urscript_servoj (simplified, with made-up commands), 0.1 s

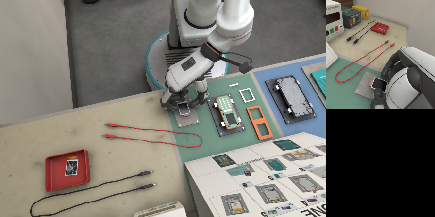R joints 8 -1 125 -67 45 110, 585 -178 19, 38 3 -93, 13 -99 2, 20, tips 24 37 155, 24 96 157, 9 62 105, -14 57 94, -30 56 84. Torso joints 301. Camera 797 -280 605, -35 5 -94, 11 99 1
servoj([0.1411, -0.0190, 2.1797, -1.1757, 0.7828, 1.9226])
rq_move(217)
set_thumb([0.024, 0.037, 0.155])
set_index([0.024, 0.096, 0.157])
set_middle([0.009, 0.062, 0.105])
set_ring([-0.014, 0.057, 0.094])
set_little([-0.030, 0.056, 0.084])
set_torso([0.301])

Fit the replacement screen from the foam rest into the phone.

servoj([0.1365, -0.0107, 2.1896, -1.2065, 0.7788, 1.9574])
rq_move(218)
set_thumb([0.024, 0.038, 0.155])
set_index([0.024, 0.095, 0.157])
set_middle([0.009, 0.062, 0.106])
